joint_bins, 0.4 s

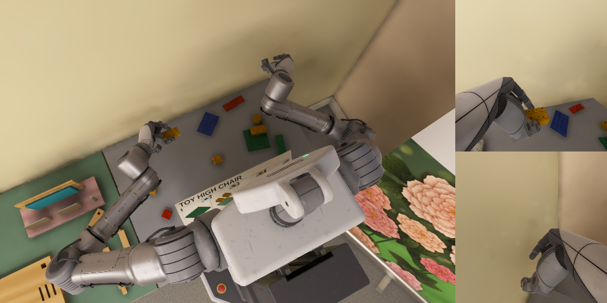R joints 13 38 -33 121 -14 -97 133, 602 -337 203, 67 12 -73, 17 -98 0, 26, tips 14 21 134, 16 80 135, 7 47 80, -11 43 71. L joints 18 57 -51 129 20 -39 91, 513 128 168, -2 -67 -74, -100 3 0, 14, tips 15 -30 133, 18 -70 135, 7 -48 68, -11 -47 60. Torso joints 813. Base. Camera 16 186 1335, 28 -18 -94, -45 -89 4

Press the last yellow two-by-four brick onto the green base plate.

128 128 128 128 128 128 128 64 128 128 128 128 128 128 128 128 128 128 128 128 131 111 101 99 125 147 105 1 128 128 128 128 128 128 128 128 128 128 128 128 128 128 128 128
